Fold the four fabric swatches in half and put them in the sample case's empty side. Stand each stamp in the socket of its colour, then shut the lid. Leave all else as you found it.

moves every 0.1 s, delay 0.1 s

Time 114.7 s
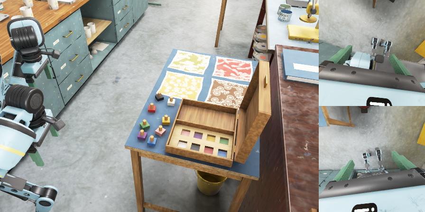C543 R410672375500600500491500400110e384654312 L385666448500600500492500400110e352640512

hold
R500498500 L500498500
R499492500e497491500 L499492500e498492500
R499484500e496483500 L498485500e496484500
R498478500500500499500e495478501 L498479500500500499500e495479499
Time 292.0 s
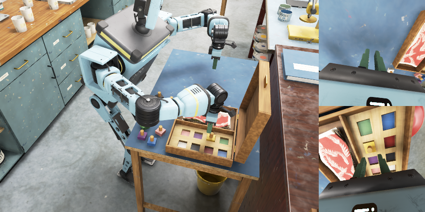C543 R558731452500600500472500404035e488672420 L580714555500600501473501404016e576672630

R462499498500499501500
R462500499500498501500
R461500499
R461500498
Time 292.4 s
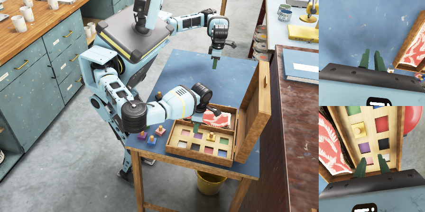C543 R542730451500600500474499403035e476672412 L580714555500600501473501404016e576672630

R462500498501499501500e470497488
R462500499501498501500
R462499499
R461500499500499500500
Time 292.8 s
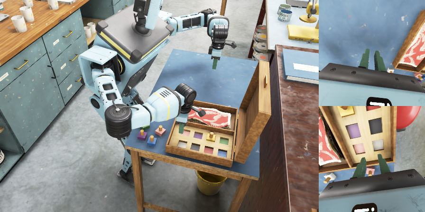C543 R525730450500600500476500403035e462671406 L580714555500600501473501404016e576672630

R461500498500499500500
R461500498500499501500
R462500499500499501500
R463501499500498500500
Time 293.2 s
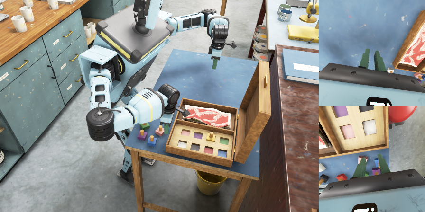C543 R508730449500600500477500403035e446672403 L580714555500600501473501404016e576672630

R465505498
R473513499
R483520500e485504501
R492523500
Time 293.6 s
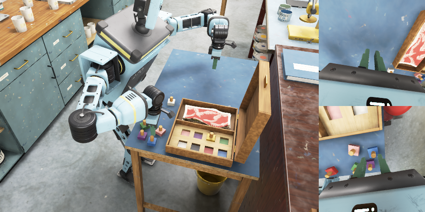C543 R493733449500600500479500402035e432674403 L579714555500600501473501404016e576672630

R498524499
R500523500
R500520500
R500515500
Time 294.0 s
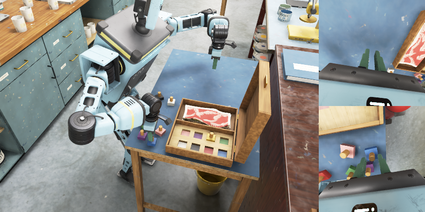C543 R491743449500600500479500402035e431677403 L580714555500600501473501404016e577672630

R500510500500499500500
R500505500
hold
R500500500
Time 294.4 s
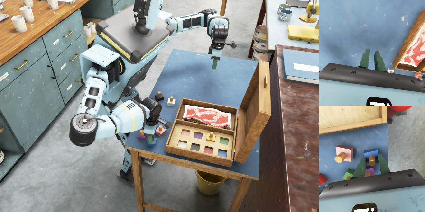C543 R491748449500600500480500402035e431679403 L580714555500600501473501404016e577672630

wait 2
R500500500500500500494
hold
R500500500500500500494
hold
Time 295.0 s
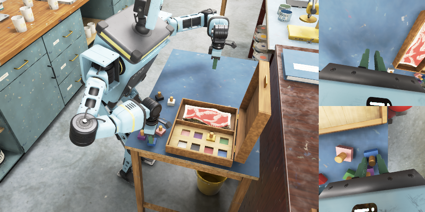C543 R491748449500600500480500402029e431679403 L580714555500600501473501404016e577672630

R500500500500500500494
hold
R500500500500500500494
hold
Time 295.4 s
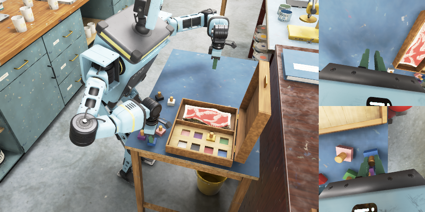C543 R491748449500600500480500402017e431679403 L580714555500600501473501404016e577672630

R500500500500500500494
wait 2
R500495500
R500489500
R500482500
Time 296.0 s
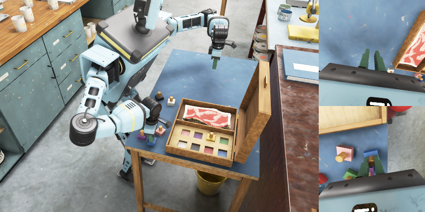C543 R491746449500600500480500402017e431678403 L580714555500600501473501404016e577672630

R501479500
R500478500
R500477500
R500477500
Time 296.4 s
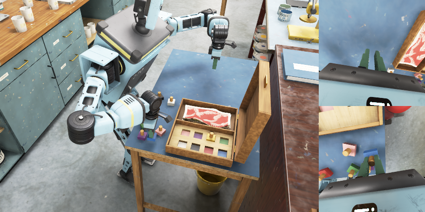C543 R491737449500600500480500402017e430675403 L580714555500600501473501404016e577672630

R502478500
R509480498501501500500e507489500
R516483496
R525489494500501500500
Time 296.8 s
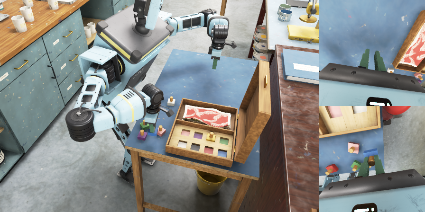C543 R494728448500600501479501402017e431671403 L580714555500600501473501404016e577672630

R530496492
R533499492500501500500
R533500492
R533501492
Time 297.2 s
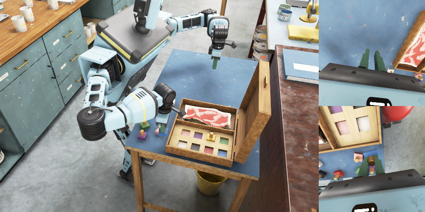C543 R507726445499600501478501402017e441670403 L580714555500600501473501404016e577672630

R533501491499501500500e526498503
R533500491e526497504
R533500492500501499500e524498505
R533500492500501499500e525500506
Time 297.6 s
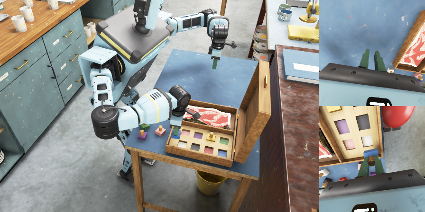C543 R521726441499600500477500403017e453670404 L580714555500600501473501404016e577672630

R533500492500501499500e525498507
R533500492e526500508
R534499491499501499500e526499509
R533501492499502500500
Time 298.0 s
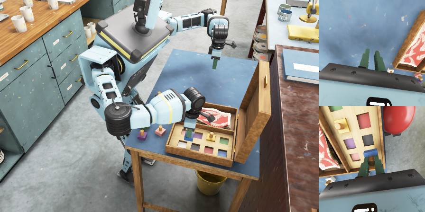C543 R536726438499600501475501403017e464669407 L580714555500600501473501404016e576672630

R533499492
R533500492
R533500491500501499500
R533500491
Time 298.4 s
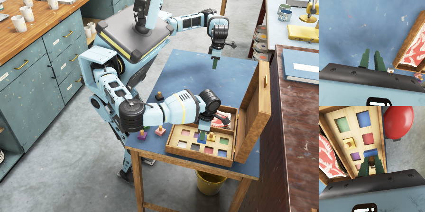C543 R551726434499600501474500404017e476670412 L580714555500600501473501404016e576672630

R533500492
R533501492499501500500
R532502492
R529507493499501499500
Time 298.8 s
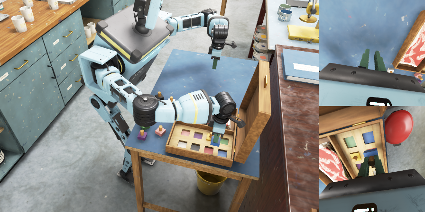C543 R565726431499600501472500404017e488670420 L580714555500600501473501404016e576672630

R524513494500501499500
R514518496
R505521498
R500521499
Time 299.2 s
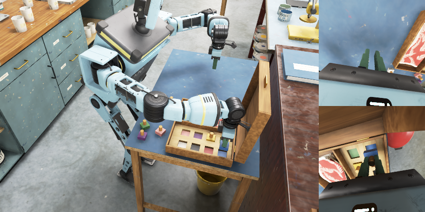C543 R574732429500600501471501404017e497673428 L580714555500600501473501404016e576672630

R500518500
R500514501
R500510501
R500505500
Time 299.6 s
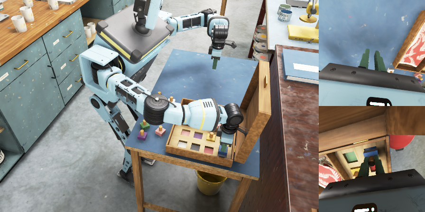C543 R574740429500600501471500404017e497677429 L580714555500600501473501404016e576672630

hold
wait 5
R500501500
R500503501
R500504501500499500500
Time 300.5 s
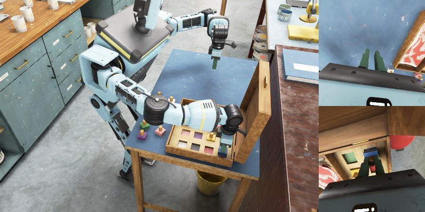C543 R574741429500600501471501404017e497678429 L580714555500600501473501404016e576672630

R500503501
R500503500
R500503500
R500503500
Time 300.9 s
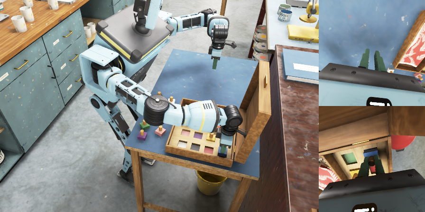C543 R573742429500600501472501404017e497679429 L580714555500600501473501404016e576672630

R500503500
R500503500
R500503500
R500503500
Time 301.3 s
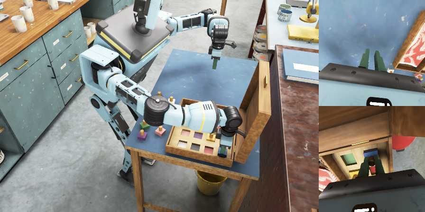C543 R574744429500600501472501404017e497680429 L580714555500600501473501404016e576672630

R500503500
R500503500
R500503500
R500502500
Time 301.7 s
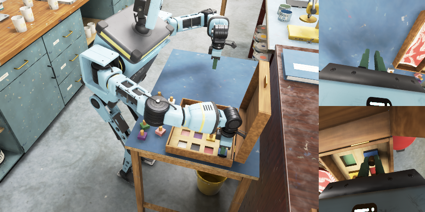C543 R574745429500600501472501404017e497680429 L580714555500600501473501404016e576672630

R500503500
hold
R500500500
hold
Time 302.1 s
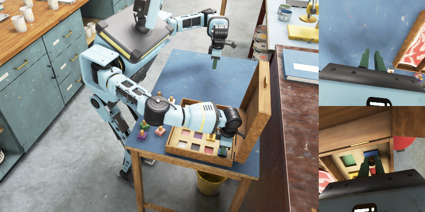C543 R574745429500600500472500404017e497681430 L579714555500600501473501404016e576672630

hold
hold
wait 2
R500500500500500500518
hold
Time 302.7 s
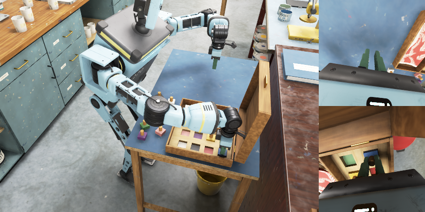C543 R574745429500600501472501404017e497681430 L580714555500600501473501404016e576672630

hold
hold
R500499499
R500494499
R500487500499500500500
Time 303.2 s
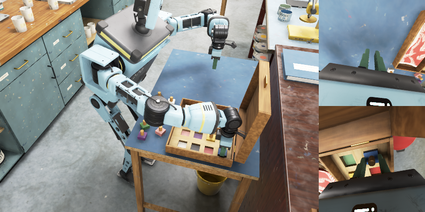C543 R574745429500600501472500404035e497680429 L580714555500600501473501404016e576672630

R500479500
R499475501
R493475504500501500500
R487478507500502500500
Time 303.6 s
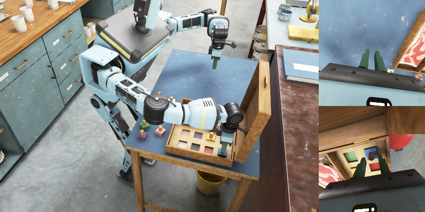C543 R573737429500600500472500404035e497676428 L580714555500600501473501404016e576672630

R476486512500504500500
R468493517501505500500
R463498518501505501500
R463500519500505501500
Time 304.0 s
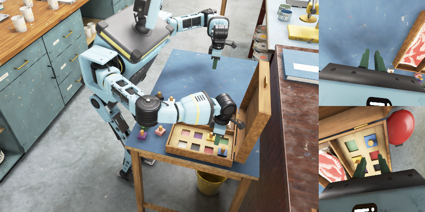C543 R564730434501600499467500406035e488673420 L580714555500600501473501404016e576672630

R463501519500506500500
R463501519501506500500
R463501519501505501500
R463501519501505501500e479497490
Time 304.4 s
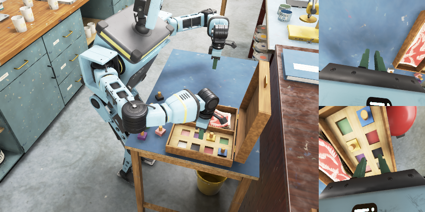C543 R548730442501600499459500409035e476673413 L580714555500600501473501404016e576672631

R464501519501505501500
R463500519500505501500
R463500519500506501500
R464500519501506500500
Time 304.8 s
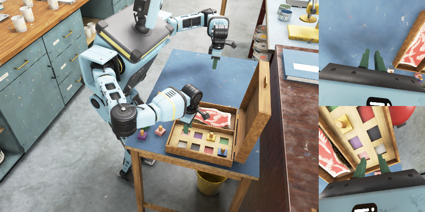C543 R532730450500600499453500412035e467672408 L580714555500600501473501404016e576672631

R464501519501505500500
R463501519500505501500
R464501519500505501500e487498496
R465502518500505501500
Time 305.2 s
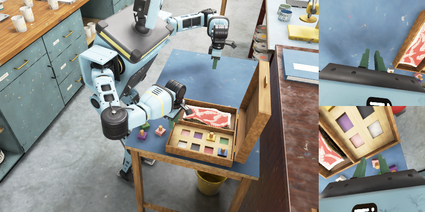C543 R515730458501600499445500416035e459673406 L580714555500600501473501404016e576672631

R470509515500504501500
R478517511501503500500
R488523507501502500500
R496525502
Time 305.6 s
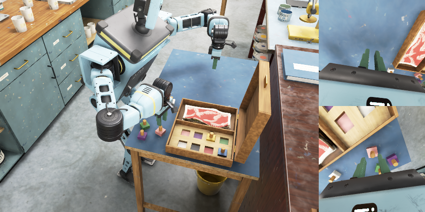C543 R503734465500600499440500420035e455675405 L580714555500600501473501404016e576672630

R500525500
R500522500
R500517500
R500512500
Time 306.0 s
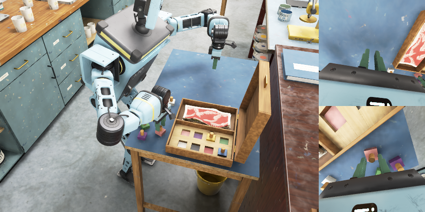C543 R502745466500600500439500420035e455681405 L580714555500600501473501404016e576672630

R500506500
R500502500
hold
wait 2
R500500500500500500494
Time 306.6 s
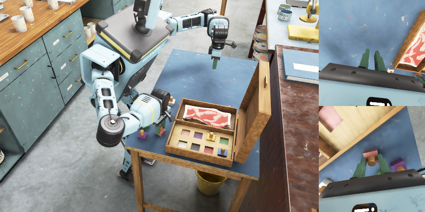C543 R502748465500600500439500420035e455683405 L580714555500600501473501404016e576672630

hold
R500500500500500500494
hold
R500500500500500500494
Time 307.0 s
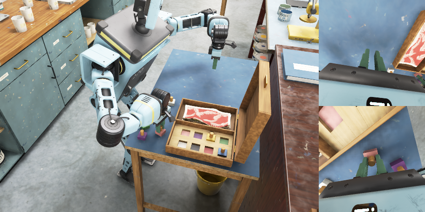C543 R502748465500600500439500420023e455683405 L580714555500600501473501404016e576672630

hold
R500500500500500500494
hold
R500500500500500500494
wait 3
R500495500e502493500
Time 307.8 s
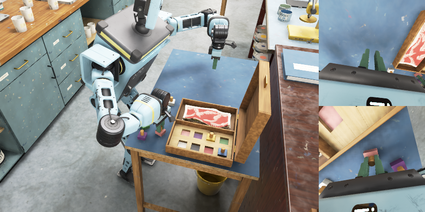C543 R502748465500600500439500420017e455683405 L580714555500600501473501404016e576672630

R500489500500500501500
R500483500
R500479500
R500477500
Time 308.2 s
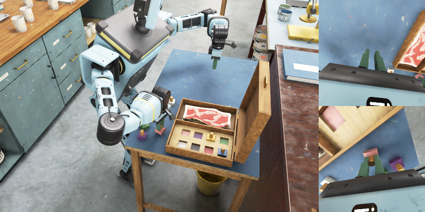C543 R502744466500600500439500420017e455679405 L580714555500600501473501404016e576672630

R501477500
R500477500
R501477500
R508480499500497500500
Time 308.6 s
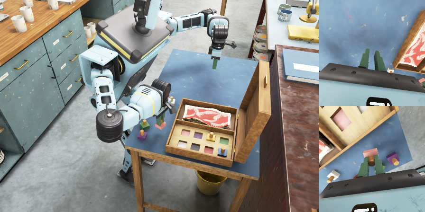C543 R502734466500600500440500420017e455674405 L580714555500600501473501404016e576672630

R517483497500494500500
R526489496500492500500
R531495496500490500500e519495505
R533499496500489500500e522496507
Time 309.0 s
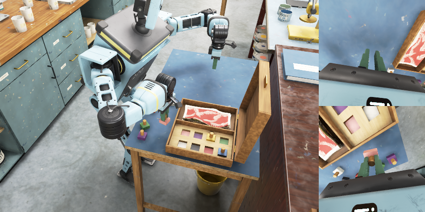C543 R508726465500600500446500416017e459671406 L580714555500600501473501404016e576672630

R534500495500489500500e521499507
R534501495500489499500e519501507
R533502495500490499500e519501508
R529508496500491500500e517504507
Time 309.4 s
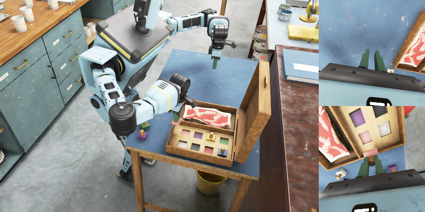C543 R523726463499600500461500408017e468670409 L580714555500600501473501404016e576672630

R524513497500492500500
R514518498500495499500
R505521499
R500521500
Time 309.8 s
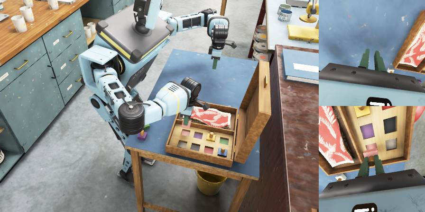C543 R533731461499600500471500404017e475673412 L580714555500600501473501404016e576672630

R500518500
R500514500
R500510500
hold
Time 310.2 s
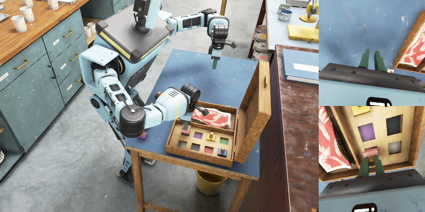C543 R533739461500600500471500404017e475677412 L580714555500600501473501404016e576672630

hold
R500500500
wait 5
R499501500
R499502500
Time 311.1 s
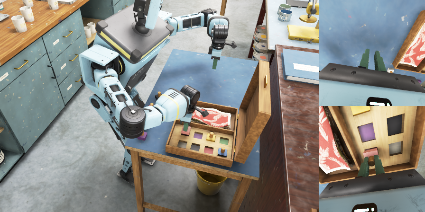C543 R533741461500600500471500404017e475678412 L580714555500600501473501404016e576672630

R499503500
hold
R500502500
R500503500
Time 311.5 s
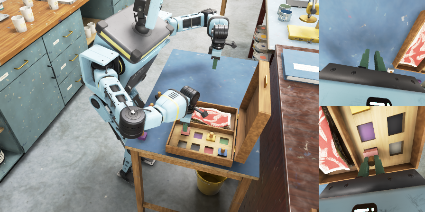C543 R533742461500600500471500404017e475678412 L580714555500600501473501404016e576672630

R500504500
R500503500
R500503500
R500503500
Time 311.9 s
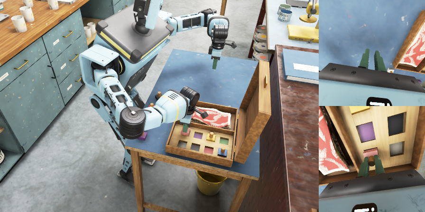C543 R533743461500600500471500404017e475679412 L580714555500600501473501404016e576672630

R500503500
R500503500
R500503500
R500503500
